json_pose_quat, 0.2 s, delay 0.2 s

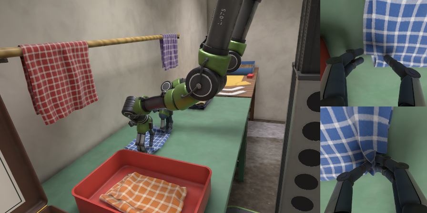R 501 -92 18, 1 -3 -100, -2 -100 3, 2, tips 0 -11 144, 12 10 146, -12 7 145. L 500 120 32, 0 2 -100, -2 -100 -2, 45, tips 0 32 145, 12 -31 146, -12 -30 146. Base. Camera 12 793 521, 48 -81 -33, -88 -47 -10
{"right": {"position": [0.501, -0.092, 0.018], "rotation": [0.013, 1.000, -0.011, 0.003], "gripper": 0.002, "thumb": [0.000, -0.011, 0.144], "index": [0.012, 0.010, 0.146], "middle": [-0.012, 0.007, 0.145]}, "left": {"position": [0.500, 0.120, 0.032], "rotation": [0.011, -1.000, 0.008, -0.001], "gripper": 0.045, "thumb": [0.000, 0.032, 0.145], "index": [0.012, -0.031, 0.146], "middle": [-0.012, -0.030, 0.146]}, "base": [0.000, 0.000, 0.000]}

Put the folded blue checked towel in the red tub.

{"right": {"position": [0.500, -0.092, 0.016], "rotation": [0.014, 1.000, -0.011, 0.002], "gripper": 0.000, "thumb": [0.000, 0.017, 0.127], "index": [0.012, -0.014, 0.133], "middle": [-0.012, -0.014, 0.134]}, "left": {"position": [0.501, 0.121, 0.023], "rotation": [0.017, -1.000, 0.008, 0.001]}}
